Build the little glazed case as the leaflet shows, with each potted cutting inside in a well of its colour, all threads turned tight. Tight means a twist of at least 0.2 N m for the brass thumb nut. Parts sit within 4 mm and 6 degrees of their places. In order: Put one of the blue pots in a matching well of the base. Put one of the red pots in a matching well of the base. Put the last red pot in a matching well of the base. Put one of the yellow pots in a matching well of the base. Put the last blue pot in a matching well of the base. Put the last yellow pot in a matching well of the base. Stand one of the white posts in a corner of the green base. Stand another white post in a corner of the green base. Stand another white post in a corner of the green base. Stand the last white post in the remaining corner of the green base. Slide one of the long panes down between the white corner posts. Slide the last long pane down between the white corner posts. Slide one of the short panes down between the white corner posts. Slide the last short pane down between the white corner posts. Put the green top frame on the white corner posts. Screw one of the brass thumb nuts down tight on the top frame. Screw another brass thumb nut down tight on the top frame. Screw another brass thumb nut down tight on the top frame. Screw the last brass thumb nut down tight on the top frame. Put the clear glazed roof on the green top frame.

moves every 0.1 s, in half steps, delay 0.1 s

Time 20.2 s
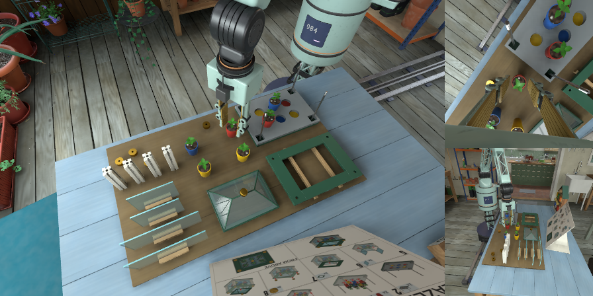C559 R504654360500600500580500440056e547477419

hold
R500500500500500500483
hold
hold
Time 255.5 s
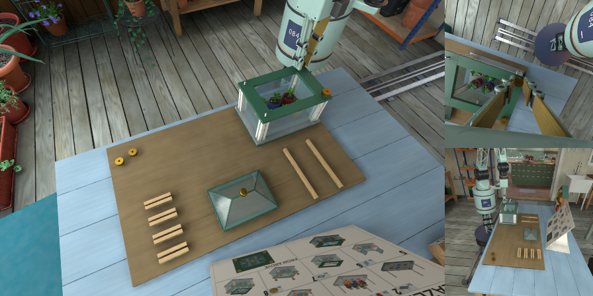C559 R562625405500600500590500544025e576431445

R500500498500582500500
R500500500500582500500
R500498500500584500500
R500498498500584502500
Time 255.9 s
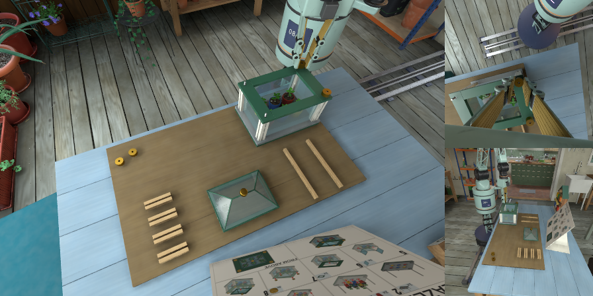C559 R562626405500600500599500484025e576431445

R500498498500580502500
R500498498500574500500
R500500500498564498500
R500500500498546500500
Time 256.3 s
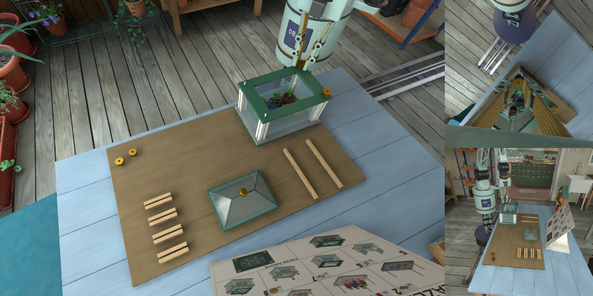C559 R562626405500600501575500434025e576431445

R500498500500530502500
R500498498500522500500
R500498500500522498500
R500498500500522500500
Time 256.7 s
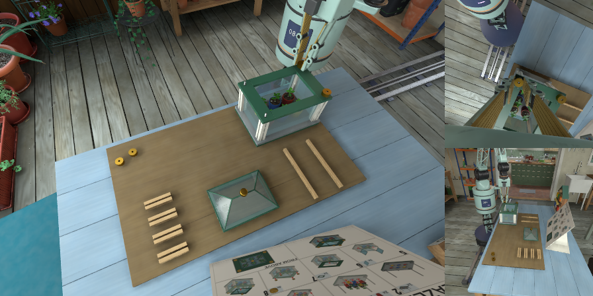C559 R562626405500600500558500418025e576431445

R500500500500526502500
R500500500500540500500
R500500500500552498500
R500500500500546500500
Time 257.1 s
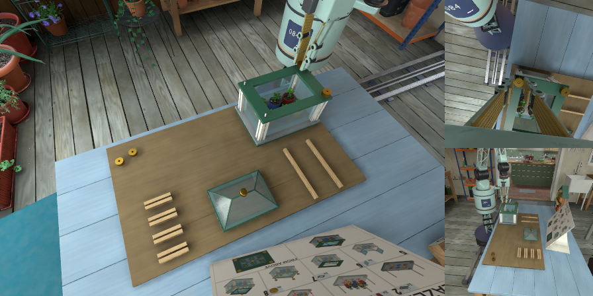C559 R562625405501600500536500407025e576431445

R500500500500532502500
R500500500500524500500
R500500500500524500500
R500500500500492500500
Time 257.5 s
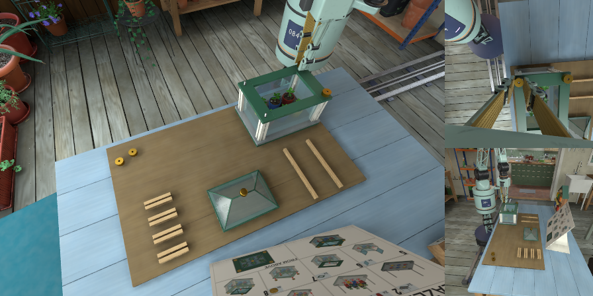C559 R562625405500600500514500401026e576431445

hold
hold
hold
hold
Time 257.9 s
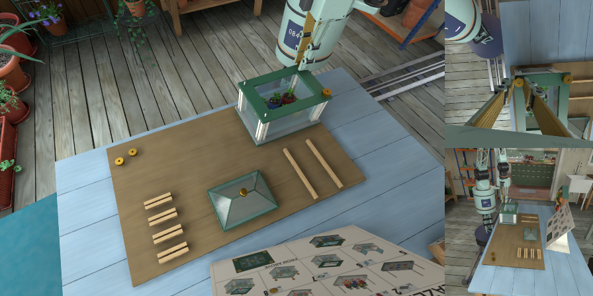C559 R562626405500600500520500402025e576431445

R500500500500524500500
R500500500500544500500
R500500500500536500500
R500500500500516500500
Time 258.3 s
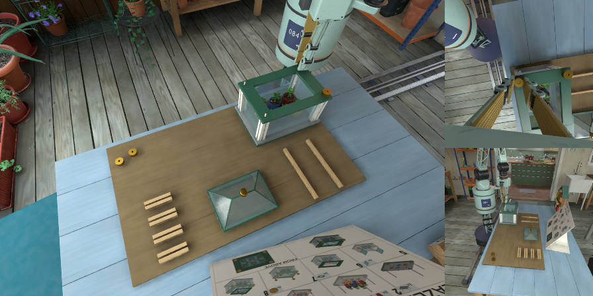C559 R562626405500600500501500400026e576431445

hold
hold
R500500500500502500490
R500500500500508500500
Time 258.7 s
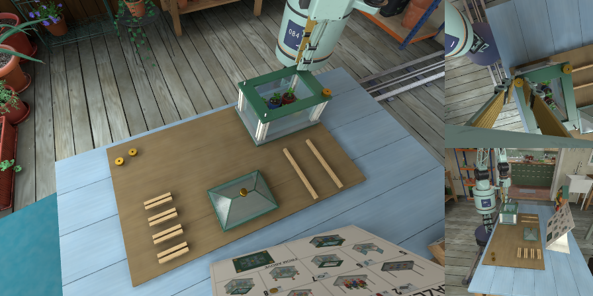C559 R562626405500600500498500400026e576431445

R500500500500524500500
R500500500500540500500
R500500500500550500500
R500500500500550500500
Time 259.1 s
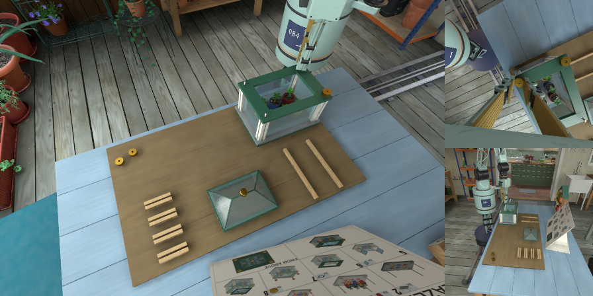C559 R562626405500600500473500404025e576431445

R500500500500534500500
hold
hold
hold
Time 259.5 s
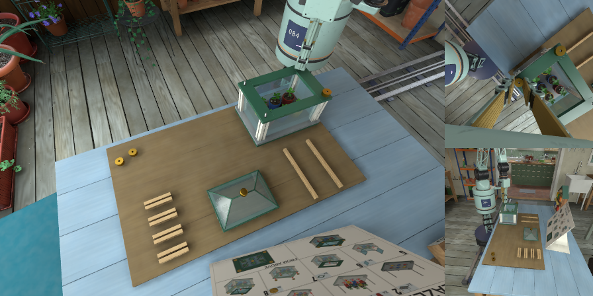C559 R562626405500600500460500409024e576431445

R500500500500502500512
hold
hold
hold
R498488500
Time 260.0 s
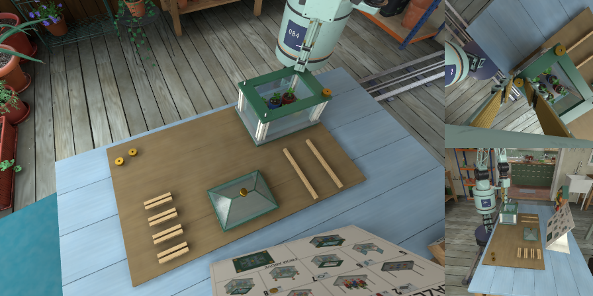C559 R562626405500600500459500409036e576431445

R496470499500498500500
R479458492500492500500
R451460478500482500500
R421474463502470500500
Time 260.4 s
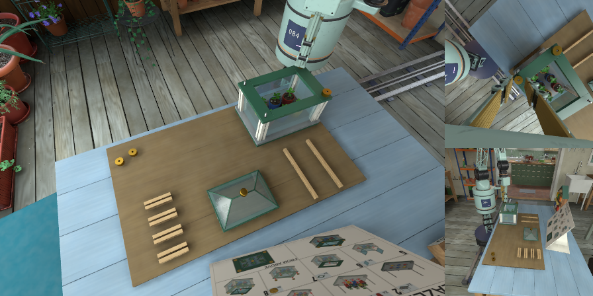C559 R560619404500600500463500407036e576428452

R396488453502462500500
R383502448500456502500
R375510447500454502500
R377510447499454504506
